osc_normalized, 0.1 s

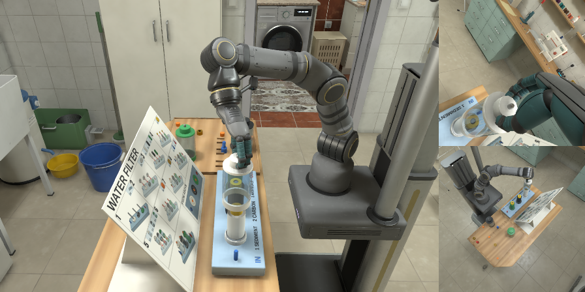R 381 305 278, 0 -1 -100, -29 96 -1, 31, tips 13 18 104, 20 61 105, 5 62 105. Base. Camera 408 883 684, 2 -84 -55, -100 -2 0

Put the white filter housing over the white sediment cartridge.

[0.000, 0.000, 0.000, 0.000, 0.000, 0.000, 0.60, 0.000, 0.000, 0.000, 0.000, 0.000, 0.000, 0.000, 0.000, 0.000, 0.000, 0.000, 0.000]
